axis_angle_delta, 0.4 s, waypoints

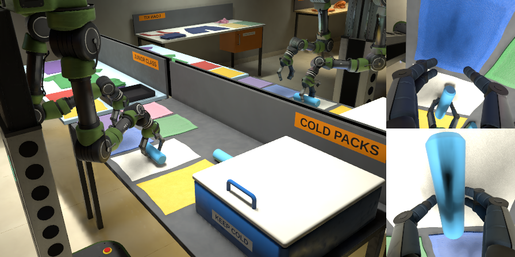R 413 -7 841, 0 0 -100, -100 0 0, 46, tips 0 -32 145, 12 31 147, -12 31 147. L 372 216 924, 0 0 -100, 98 21 0, 50, tips 0 34 145, 12 -33 147, -12 -33 147. Base. Camera -240 -1343 1644, 50 75 -42, 82 -57 -4

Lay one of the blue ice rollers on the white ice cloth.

right position: -0.1 0.1 -0.3; rotation: 0.88 0.18 0.44 0.1; gripper: 3.1; thumb: 0.0 1.9 -0.5; index: 0.0 -1.8 -0.4; middle: 0.0 -1.6 -0.4
left position: 0.0 0.0 0.0; gripper: 5.0; thumb: 0.0 0.0 0.0; index: 0.0 -0.1 -0.1; middle: 0.0 -0.1 -0.1
base: 0.0 0.0 0.0
